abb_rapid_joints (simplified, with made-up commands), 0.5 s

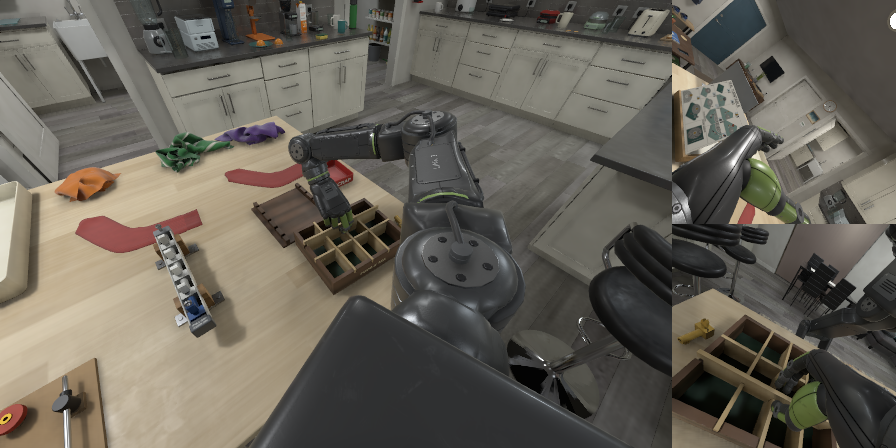R joints 83 73 -101 80 106 -107 -145, 319 -488 75, -6 -10 -99, -90 43 1, 16, tips 15 31 124, 24 63 125, 6 62 125, -10 42 63, -22 39 57. L joints 62 26 -22 133 14 -91 128, 506 139 530, 73 -67 8, -68 -74 2, 96, tips 15 12 123, 21 -106 124, 4 -106 125, -13 -107 122, -28 -104 102. Torso joints 462. Base. Head -57 46. Camera 66 -70 587, 37 -58 -72, -84 -54 0
T_ROB_R: MoveAbsJ [82.9,72.9,-101.3,80.5,106.5,-106.8,-144.9], v10, fine, tool0;
T_ROB_R: g_MoveTo 16.0;
T_ROB_R: Set_thumb [15.4,31.4,124.2];
T_ROB_R: Set_index [23.9,62.6,125.5];
T_ROB_R: Set_middle [6.4,62.3,124.7];
T_ROB_R: Set_ring [-10.3,41.6,63.1];
T_ROB_R: Set_little [-21.9,39.2,56.8];
T_ROB_L: MoveAbsJ [61.9,26.3,-22.2,132.8,13.5,-90.7,127.7], v10, fine, tool0;
T_ROB_L: g_MoveTo 96.0;
T_ROB_L: Set_thumb [15.0,12.0,123.1];
T_ROB_L: Set_index [21.1,-105.6,124.2];
T_ROB_L: Set_middle [4.0,-106.2,125.3];
T_ROB_L: Set_ring [-12.6,-106.9,121.5];
T_ROB_L: Set_little [-28.1,-104.4,102.2];
Set_torso [462.3];
Set_base [0.0,0.0,0.0];
Set_head [-57.3,46.3];

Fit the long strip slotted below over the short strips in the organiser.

T_ROB_R: MoveAbsJ [84.2,74.2,-100.0,80.9,107.0,-108.5,-146.3], v20, fine, tool0;
T_ROB_R: g_MoveTo 16.2;
T_ROB_R: Set_thumb [15.4,31.4,124.3];
T_ROB_R: Set_index [23.8,63.1,125.6];
T_ROB_R: Set_middle [6.4,62.0,124.8];
T_ROB_R: Set_ring [-10.2,40.7,65.3];
T_ROB_R: Set_little [-21.1,38.6,59.0];
